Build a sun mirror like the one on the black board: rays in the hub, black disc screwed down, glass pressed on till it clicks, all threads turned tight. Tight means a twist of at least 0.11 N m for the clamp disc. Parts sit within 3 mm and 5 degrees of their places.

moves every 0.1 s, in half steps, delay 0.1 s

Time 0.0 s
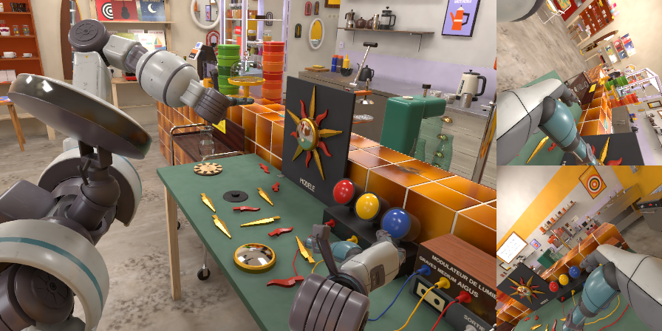C522 R549600398488529595599500513119t521486652i530630654m506630655e487686307 L489574566565513575573461444119t521513652i530370654m506370654e381524549

hold
R500496500e499494494 L500496500e499492496
R500488500e494480481 L500488500e498474486
R498476500e492462471 L498476500e497456477
R498464498e490450470 L496464498e497444475
R498454498e491442473 L498456498e497438477
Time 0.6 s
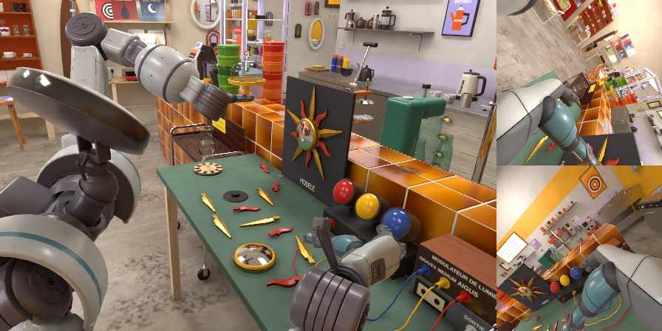C522 R549596398488529595599500513119t521486652i530630654m506630655e486682304 L489571566565513575573461444119t521513652i530370654m506370654e380519546

R498446500500500498500e495436475 L500448500e495436475
R500446500e497438477 L500448500500500500500e493440477
R500452500e496444483 L500452500e494446483
R500458500e494450487 L500456500e496450487
R500458500e496450487 L500458500e498450488
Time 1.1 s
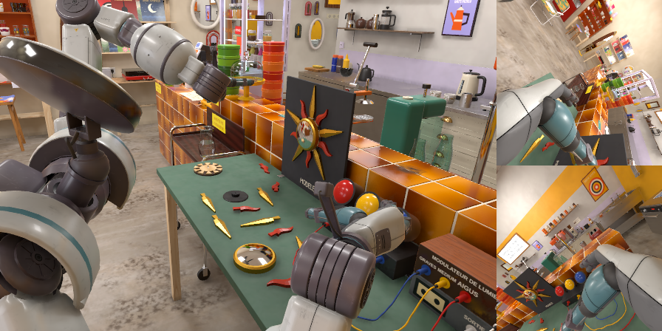C522 R549583398488529595599499513119t521486652i530630654m506630655e485666298 L489558566565513575573461444119t521513652i530370654m506370654e379503540

R500458500e495452489 L500460500e497452490
R500458500e495452489 L500458500e497452490
R500460500e495452491 L500460500e499452492
R500458500e495450491 L500458500e497452492
R500460500e493452491 L500458500500500498500e499452492
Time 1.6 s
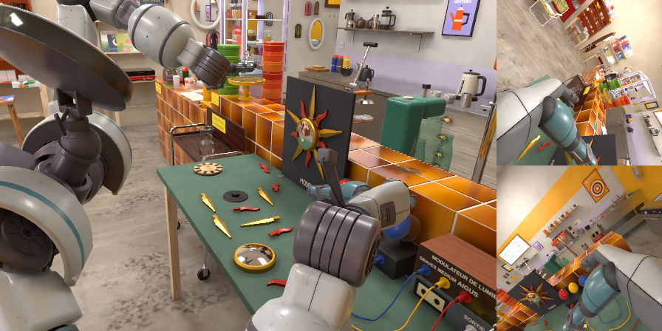C522 R549572398488529595599499513119t521486652i530630654m506630655e484653295 L489547566565513575573461444119t521513652i530370654m506370654e379490537

R500458500e493450491 L500458498e499452492
R500458500e493450491 L500458498e499452492
R500456500e493450491 L500458500e499450492
R500456500e491448491 L500458500e499448492
R500458500e489448491 L500458500e501448492
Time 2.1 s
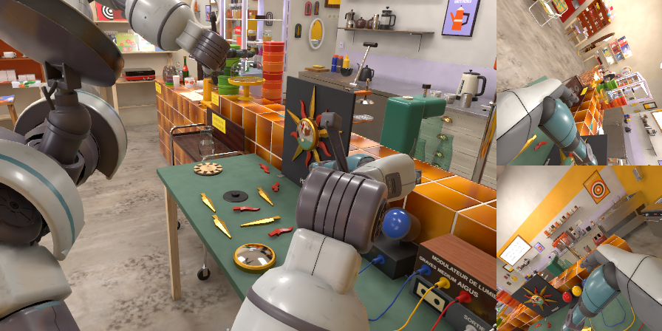C522 R549560398488529595599499513119t521486652i530630654m506630655e482640292 L489535566565512575573460444119t521513652i530370654m506370654e379477535

R500460498e487450490 L500460500e501448492
R500460498e487448490 L500460500e503446490
R500466500e483448488 L502464500e507444491
R502476500e475454489 L504474500500500502500e515446494
R502492500500500502500e479470489 L504490500e515462494
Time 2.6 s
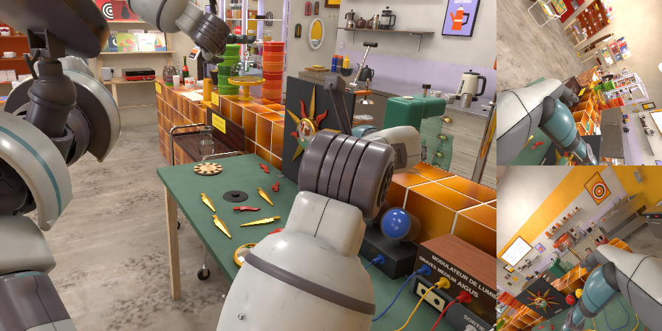C522 R549550398488529595599499513119t521486652i530630654m506630655e479626290 L489525566565512575573460444119t521513652i530370654m506370654e380463533

R504502500e489486491 L504500500e509482493
hold
hold
R498494500
hold
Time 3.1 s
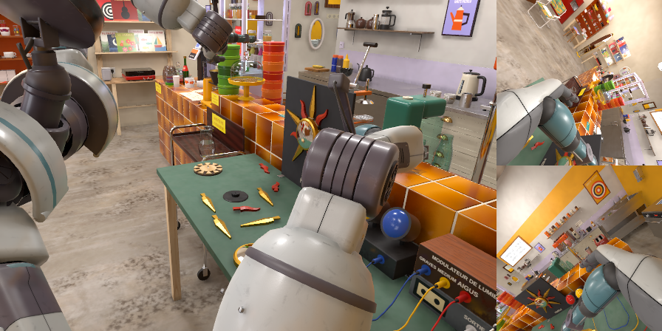C522 R549550398488529595599500513119t521486652i530630654m506630655e476622288 L490525566565513575573461444119t521513652i530370654m506370654e382458532

R500498500498500500500 L498498500498500500500
R506502501494498497500 L496500503497498496500e489514521
R512508501491496495500 L493500511495496489500e481532542
R519514506485494490500 L487502521492494483500e470554563
R525518507480492485500 L480504528491492475500e463564568
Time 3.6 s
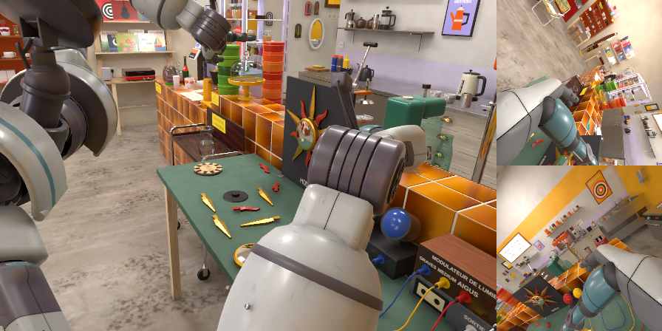C522 R551552398487534593599498515119t521486652i530630654m506630655e477621288 L488525567564512576572456447119t521514652i530370654m506370654e380461536

R532520504474492483500 L476504533490490469500e461558558
R536524500470490482500 L473504535492488465500e463546542
R539526493468488482500 L474504531490486465500
R540528487468488482500 L474508529488486466500
R540528483468488480500 L474510531488486466500
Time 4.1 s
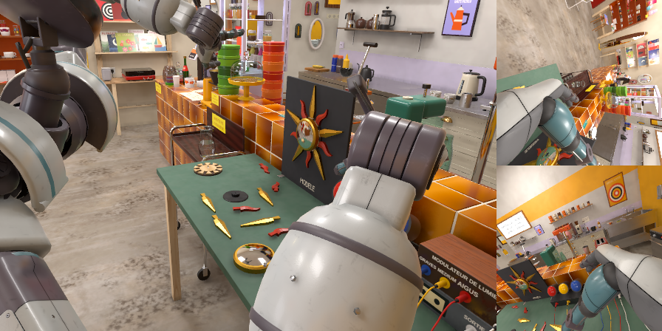C522 R560560398485558580596488526119t521486652i530630654m506630655e484613288 L482526576558502582560432459119t521514652i530370654m506370654e371476549

R541526481468488480500 L472512531490486465500
R539526477468488482500 L472514531490486465500
R540524471470488482500 L472514529490486465500
R541524463470488484500 L474516527488486466500
R542524457468486484500 L475516525486486468500
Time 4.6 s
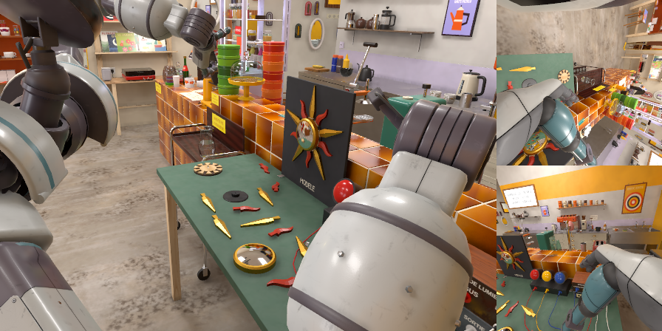C522 R571568391489580559589481542119t521486652i530630654m506630655e489605288 L474529584546493588539412473119t521514652i530370654m506370654e361487556

R542522451468486484500 L475518525488486466500
R541522445468486484500 L475520525490486467500
R542518439468486484500 L475522525488486468500
R541516431467484486500 L475522521486484468500
R540514422467484486500 L477524519486484468500
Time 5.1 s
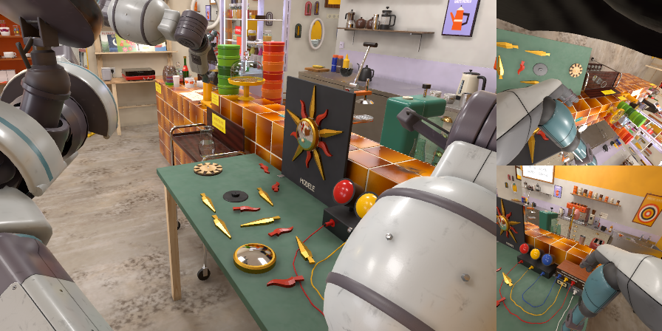C522 R582574375495594532579484559119t521486652i530630654m506630655e492596286 L467534591532492594513402487119t521514652i530370654m506370654e353498560

R541512416469484488500 L477526519486484468500
R537506410469484488500 L477526519488484466500
R534504405469484488500 L480528518488486466500
R530500401469484490500 L480530516484486468500
R526498404473486491500 L482530514482484469500
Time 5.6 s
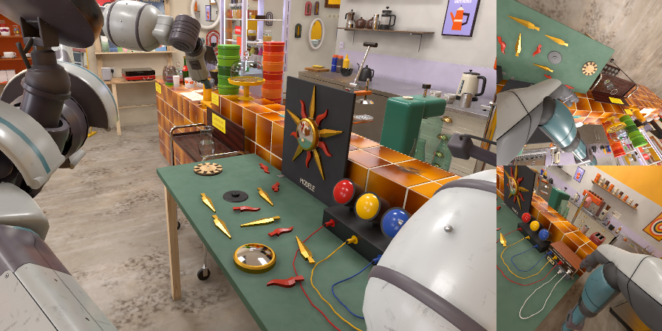C522 R592577351503600505568494573119t521486652i530630654m506630655e493587283 L461542596517496599484401499119t521514652i530370654m506370654e345507561

R521498414477488493500 L482532514484484470500
R517500428480490496500 L484534512486484468500
R510500449486492496500 L485534510486484468500
R506500467490496497500 L487534510484484470500e476532499
R502500480494498499500 L489534509482484469500
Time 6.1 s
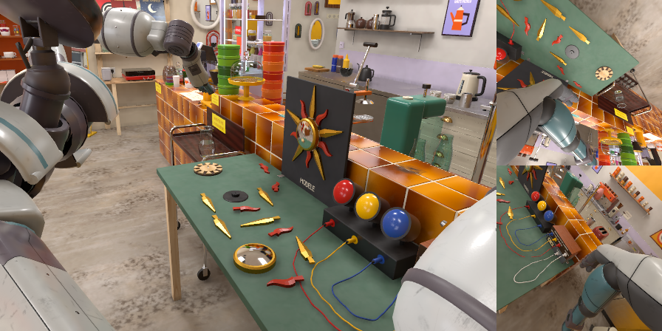C522 R597577331508599489560504580119t521486652i530630654m506630655e492581279 L456551599502508600456411508119t521514652i530370654m506370654e338513561

R501500490496498500500 L491534507482486469500
L491534507484484470500
L491536505484484470500
L494536501482484469500
R500500500 L496536500479484471500
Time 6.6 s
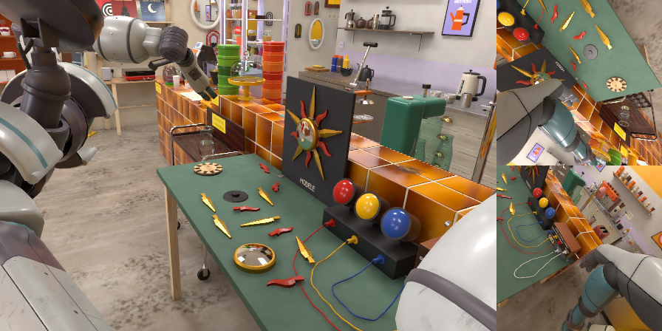C522 R598577329509599487559505580119t521486652i530630654m506630655e492580279 L454561601492525597431428512119t521514652i530370654m506370654e332520560

L496538500479484471500
L498538500482486469500
L498536498479486471500
L500536496477484473500e482534500
L503536494477484473500e484534500
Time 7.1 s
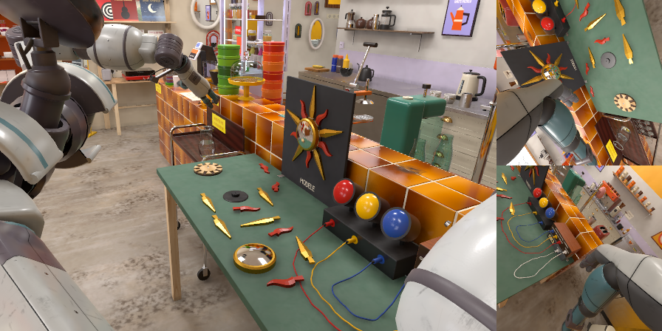C522 R598577329509599487559505580119t521486652i530630654m506630655e492580279 L453572600488545588413452512119t521514652i530370654m506370654e327527558

L505536495479484471500
L505534493479484471500
L505532491477484473500
L507532489475484473500
L509532489475484473500
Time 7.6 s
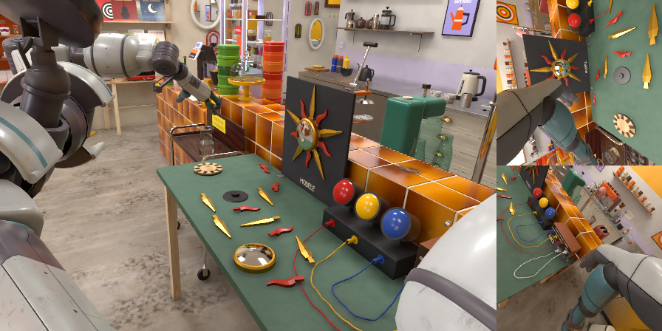C522 R598577329509599487559505580119t521486652i530630654m506630655e492580279 L454582597489565575403477505119t521514652i530370654m506370654e323534558

L510532487477486473500
L510532487477486475500
L512530485475486475500e490534497
L514528484473484474500e494538499
L514528484473484474500
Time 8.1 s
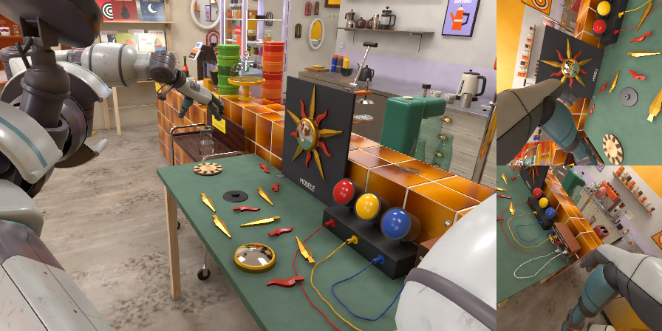C522 R598577329509599487559505580119t521486652i530630654m506630655e492580279 L458590593497582558400501494119t521514652i530370654m506370654e319541556

L514528484473486476500
L516526482473486476500
L517522480473486476500
L517522480473486476500
L519522480472486478500e492536497
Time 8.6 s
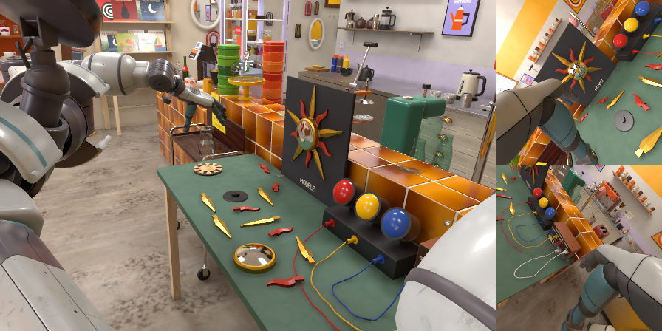C522 R598577329509599487559505580119t521486652i530630654m506630655e492580279 L463598586510593536404518478119t521514652i530370654m506370654e317549556

L519520478470486478500e494538497
L519518478470488478500e495536495
L519516478470488478500
L519516476470488480500
L519512478472488482500
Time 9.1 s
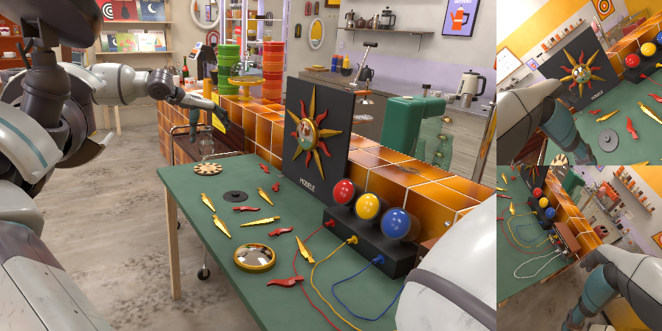C522 R598577329509599487559505580119t521486652i530630654m506630655e492580279 L468603580525596512413528460119t521514652i530370654m506370654e316558555

L514512482478490485500
L510508487483494488500
L507506491489496493500
L504502497495498495500
L502502498496500498500e496514498
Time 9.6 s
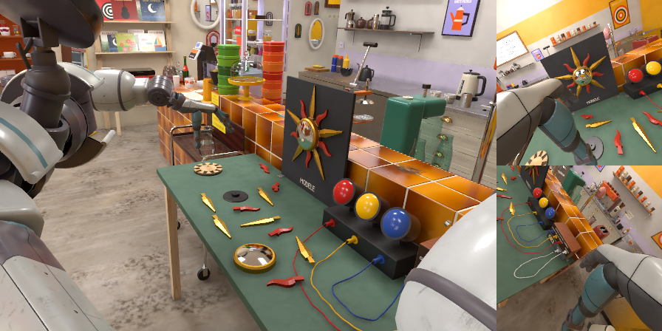C522 R598577329509599487559505580119t521486652i530630654m506630655e492580279 L472605575535594498419529450119t521514652i530370654m506370654e316563554

Le496512498
hold
hold
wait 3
B500501500
B499504500
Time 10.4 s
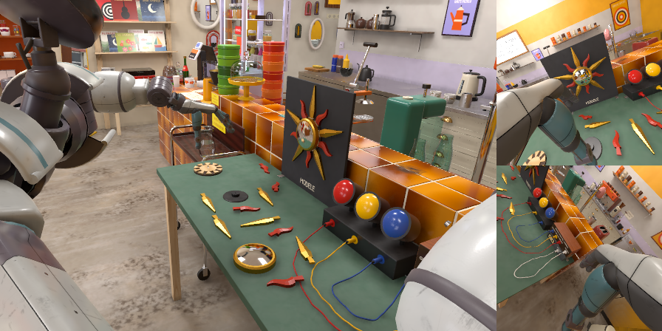C522 R598577329509599487559505580119t521486652i530630654m506630655e492580279 L472605575536593497419530450119t521514652i530370654m506370654e315564554

B498506500
B497509500
B496511500
B496513500
B495515500
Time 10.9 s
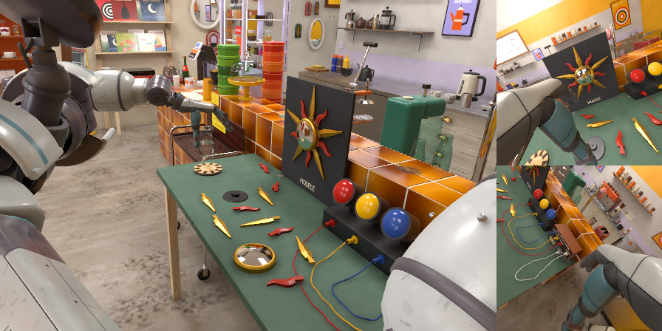C522 R596577333509599487559505580119t521486652i530630654m506630655e490580282 L470605579536593497419530450119t521514652i530370654m506370654e314564557

B494518500
B493520500
B493522501
B493524501
B492526500
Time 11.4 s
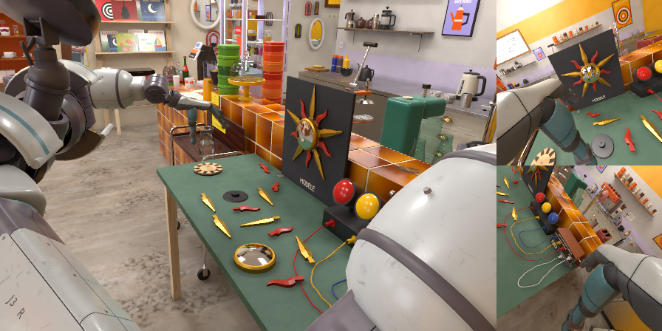C522 R591577343509599487559505581119t521486652i530630654m506630655e486580291 L465605589536593497419530450119t521514652i530370654m506370654e310564566

B491528500
B490529500
B490531500
B490532500
B489534501
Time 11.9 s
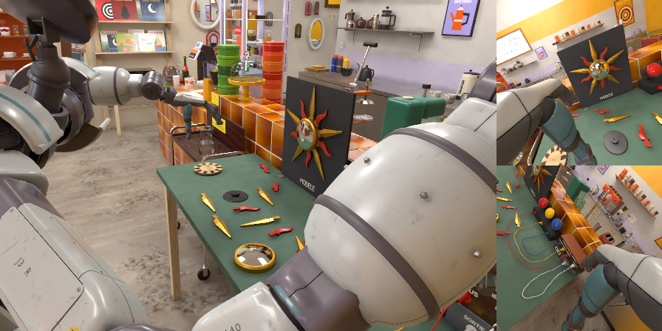C522 R585577357509599487559505581119t521486652i530630654m506630655e480580306 L459605603536593497419530450119t521514652i530370654m506370654e303564581

B489535501
B488537500
B488538500
B487539500
B487539501
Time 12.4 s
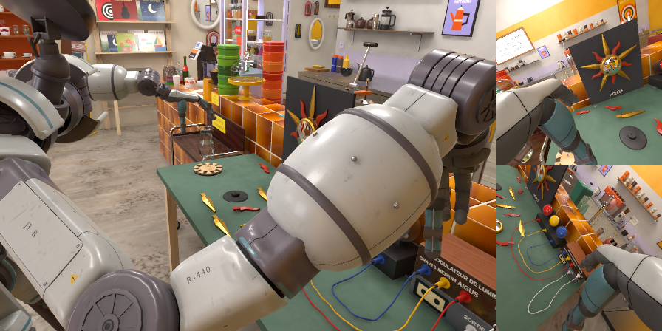C522 R577577376509599487559505581119t521486652i530630654m506630655e472580324 L450605622536593497419530450119t521514652i530370654m506370654e295564599

B487540501
B487541500
B487541500
B487542500
B487542501
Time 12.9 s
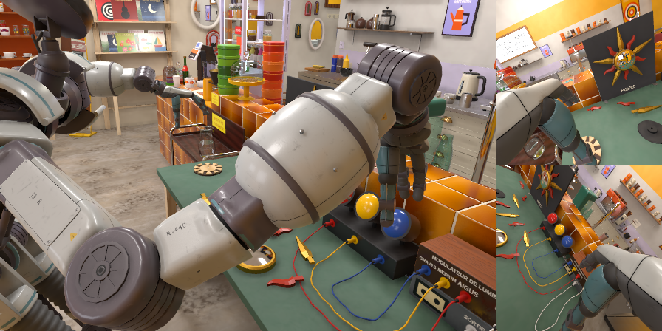C522 R568577397509599487559505581119t521486652i530630654m506630655e463580344 L441605643536593497419530449119t521514652i530370654m506370654e285564619

B486542500
B486541501
B487541500
B487541501
B487541500
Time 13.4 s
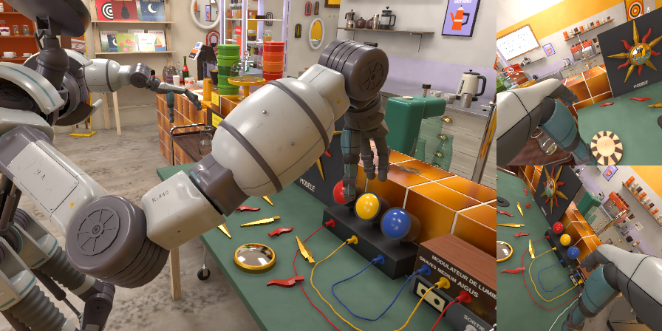C522 R558577418509599487559505581119t521486652i530630654m506630655e454580366 L431605664536593497419530449119t521514652i530370654m506370654e275564640

B487540500
B488539500
B488538501
B488537501
B488536500
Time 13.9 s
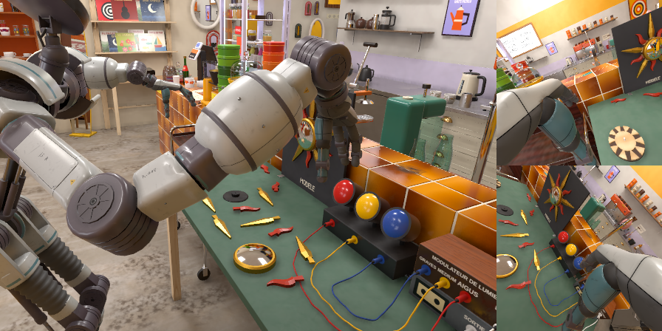C522 R549577439509599487559505581119t521486652i530630654m506630655e445580386 L422605684536593497419530449119t521514652i530370654m506370654e266564660

B489535500
B489533500
B490532501
B490530500
B491528500
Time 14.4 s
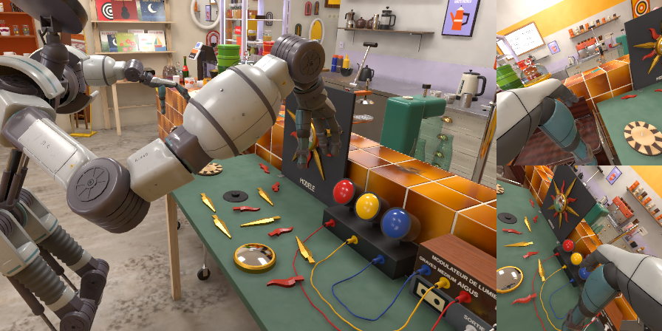C522 R541577456509599487558505581119t521486652i530630654m506630655e437580403 L413605701536593497419530449119t521514652i530370654m506370654e258564677

B491526500
B492525501
B493523500
B494521500
B494519500
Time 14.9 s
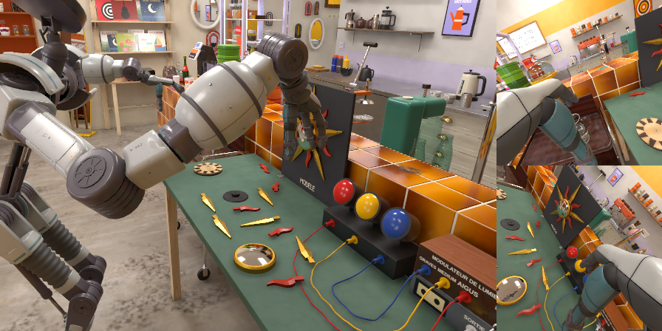C522 R536577469509599487558505581119t521486652i530630654m506630655e431580416 L408605714536593497419530449119t521514652i530370654m506370654e252564690

B494517501
B495514500
B496512500
B497509500
B498507500
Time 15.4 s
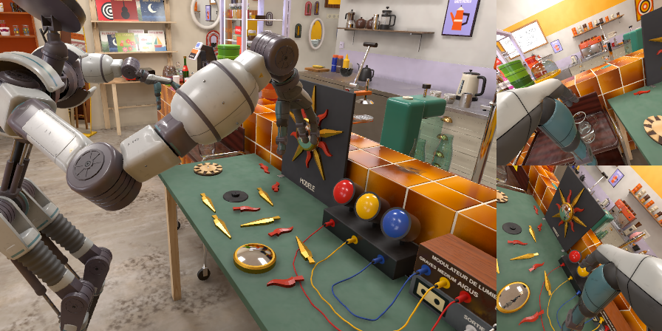C522 R532577476509599487558505581119t521486652i530630654m506630655e427580424 L404605721536593497419530449119t521514652i530370654m506370654e248564698

B499505500
hold
hold
hold
hold
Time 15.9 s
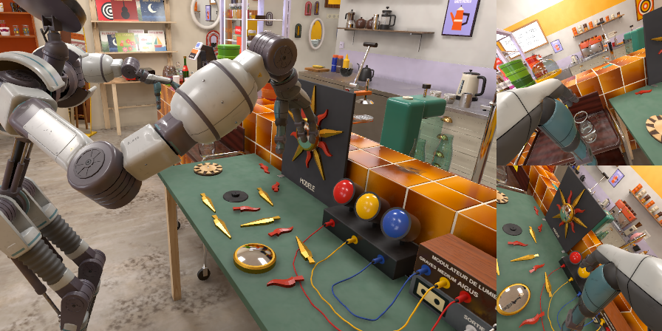C522 R532577478509599487558505581119t521486652i530630654m506630655e427580427 L403605723536593497419530449119t521514652i530370654m506370654e247564700

Li499500500m500502500
Li497500500m500524498
Li494500500m500554482
Li493500499m502567454
Lm503550448
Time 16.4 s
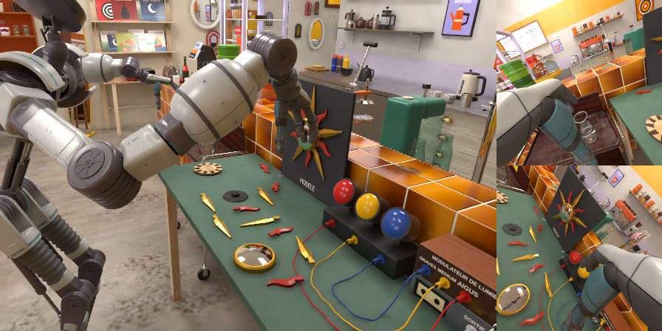C522 R532577478509599487558505581119t521486652i530630654m506630655e427580427 L403605723536593497419530449103t521514652i526371653m505409646e247564700

Lm502523462
Lm501506484
Lm500502492
Li499501500m500500494
L510498503502502500500t500497501i499504500
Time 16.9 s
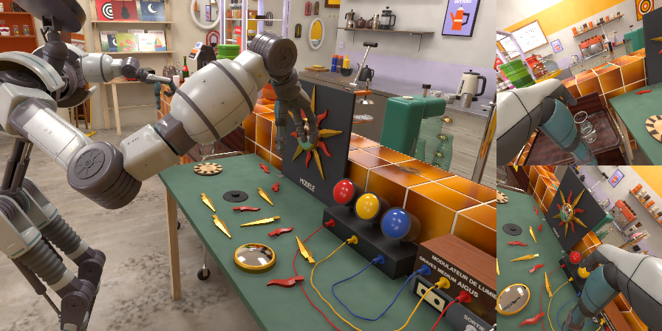C522 R532577478509599487558505581119t521486652i530630654m506630655e426580427 L403605723536593497419530449083t521514652i522375654m508446596e247564700

L524496505504504502500t500493501i500507500
L545492510505508505500t500490501i500507499
L569488513509510507500t500489501i500507499e568488553
L591488513511514509500t500490500i500507499e595488566
L608488507511516509500t500489500i500508500e610484570
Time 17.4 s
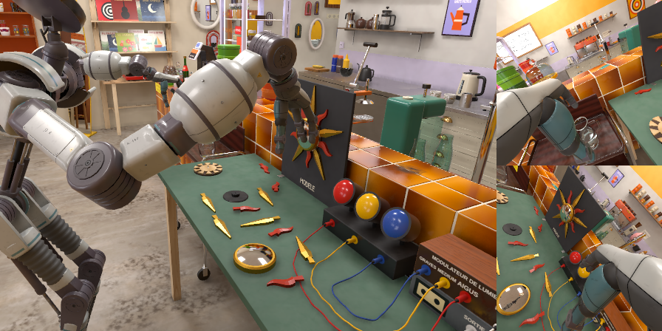C522 R531577478509599487558505581119t521486652i530630654m506630655e427580427 L414603725532595500415529456066t522502653i521387655m508445593e256562707

L615488498511516507500t500489500i500510496e615482565
L614498488509516505500t500490499i501511491e618488555
L611502480507516505500t500490494i502511486e613492546
L610504471506516503500t501489486i502509484e612494538
L607510465506514503500t502489482i502509489
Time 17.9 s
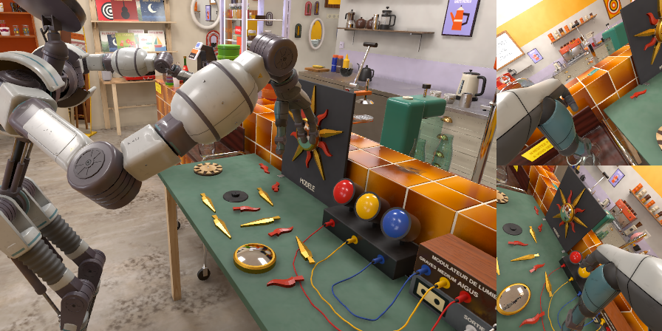C522 R532577478509599487558505581119t521486652i530630654m506630655e426580427 L444601723526597503408526471040t522485650i523404643m508445593e287559723

L604520459504514502500t502493486i502509495
L603516452502514502500t501494492i501503499
L597524448500514502500t500496497i500503500
L594528443498512502500i500502500
L590530441496512501500i500502500
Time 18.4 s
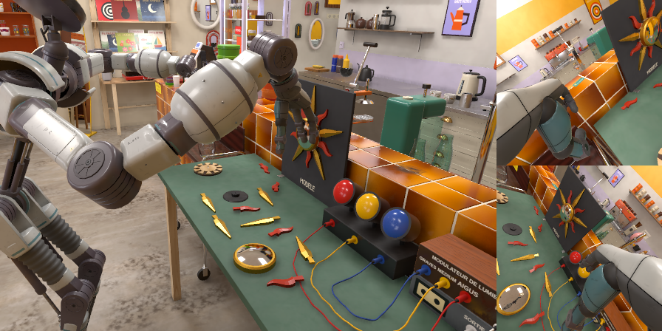C522 R532577478509599487558506581119t521486652i530630654m506630655e426580427 L470607711523597502404523484024t524474633i525413635m508445593e316556729

L587532436496512501500t500497500
L583536432496512501500t500499500i500501500
L578538427494510501500t501497499i501504499m500500498
L574540427492510501500t500499500i500501500m500500499e588502487
L570542424492510501500t500499500e589502483
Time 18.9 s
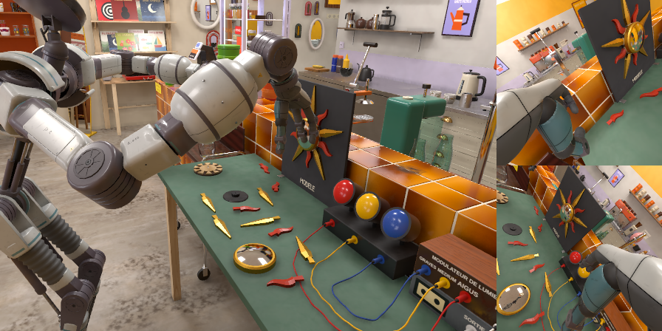C522 R532577478509599487558506581119t521486652i530630654m506630655e426580427 L492616692520598494402520493019t524471633i526417635m508445592e343557728

L568542424492510501500t500499500i500498500m500500501e589508479
L560548419490508503500e586514476
L557550418488508502500t500499500i500499500
L553552416488508502500
L549552415488508502500
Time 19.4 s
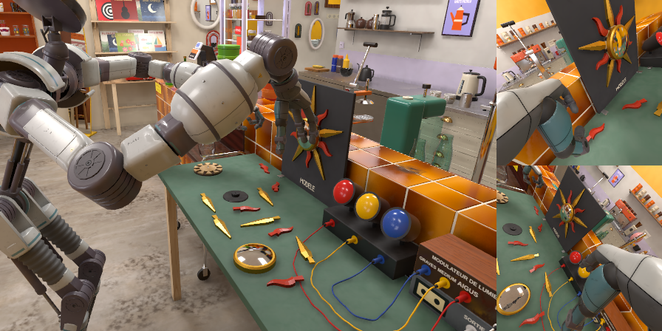C522 R532577478509599487558506581119t521486652i530630654m506630655e427580427 L509628671517597484401517500019t524469633i526415635m508445593e366560723

L545554413488506502500e568522468
L541554412487506504500e569522464
L537556410487506504500e567526462
L533558409485504504500e561532461
L527560409485504504500e557536461
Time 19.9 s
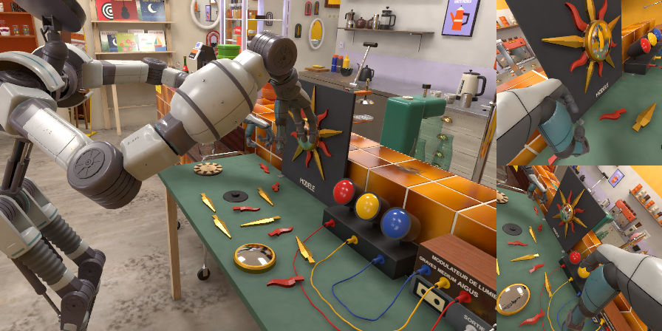C522 R532577478509599487558505581119t521486652i530630654m506630655e426580427 L519643647511595472401512504018t524469633i526415635m508445593e385566714

L523556410483504506500e556536459
L519556416485504506500
L516550423485502504500
L510540439490502503500
L505530458492502503500
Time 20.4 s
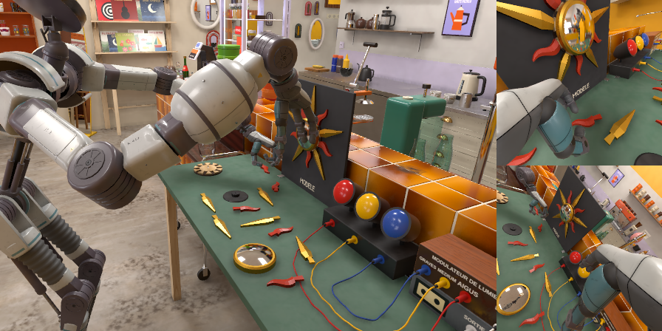C522 R532577478509599487558505581119t521486652i530630654m506630655e427580427 L525657624505591459400508506018t524469633i526415635m508445593e399576703

L503516474
L502510484498500502500
hold
hold
L500500500
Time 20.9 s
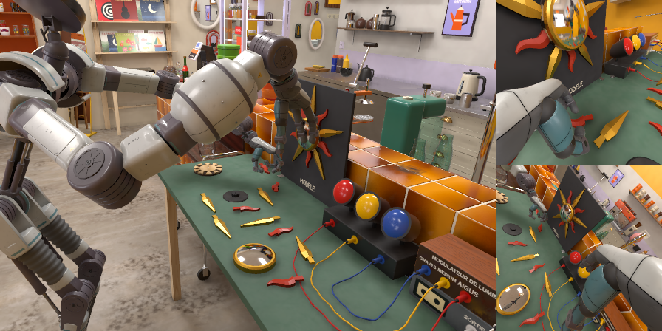C522 R532577478509599487558505581119t521486652i530630654m506630655e427580427 L525660619503590456400506507018t524469633i526415635m508445593e402579699

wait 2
L502502500
L506510499e507500493
L515520496498502500500e514506486
L527536493498504500500
L533552492500504500500
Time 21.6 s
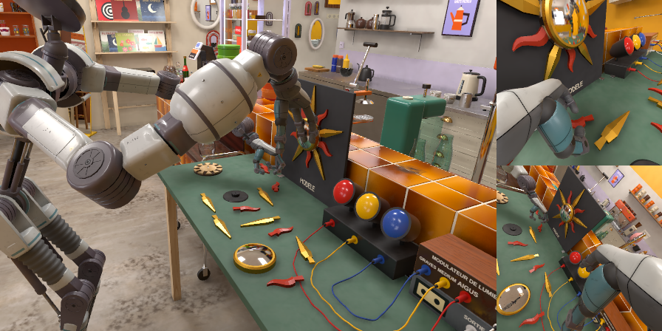C522 R532577478509599487558505581119t521486652i530630654m506630655e426580427 L527663618503590455400507507018t524469633i526415635m508445593e403580698

L533556492
L527552493500502498500
L513544496
L504530500
L502518500
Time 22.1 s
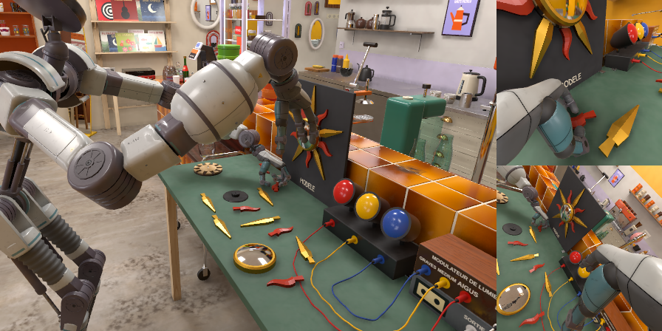C522 R532577478509599487558505581119t521486652i530630654m506630655e426580427 L534676616501590456401507510018t524469633i526415635m508445593e409590689

L500512500e502502496
L500506500e502498498
Le500498500
hold
hold
Lt499497501i500503500
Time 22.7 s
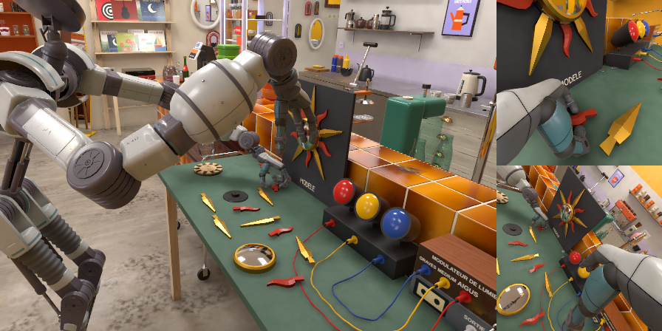C522 R532577478509599487558505581119t521486652i530630654m506630655e426580427 L534677617502590456401507510018t525469633i526415635m508445593e409591688

L500506500t499496500i500505500
hold
Lt499496500i500505500
Li500505500
Li500505500
Lt499502500i500501499
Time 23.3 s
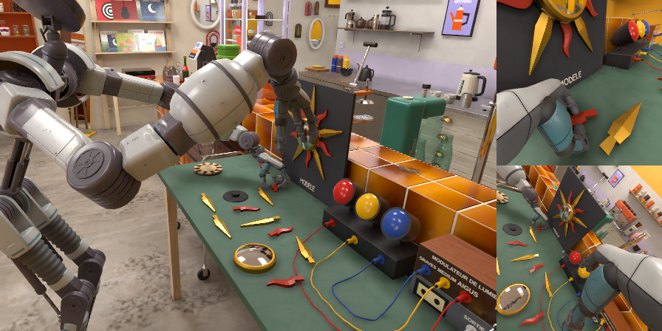C522 R531577478509599487558505581119t521486652i530630654m506630655e426580427 L534677617502590456401507510011t525465633i526421635m508445593e409591688

Lt500499499i501502498m500500498
Lt500496498i501505497m500501496
Lt500495499
L500496500t500494499i501506498m500500496
L500482500m501500496
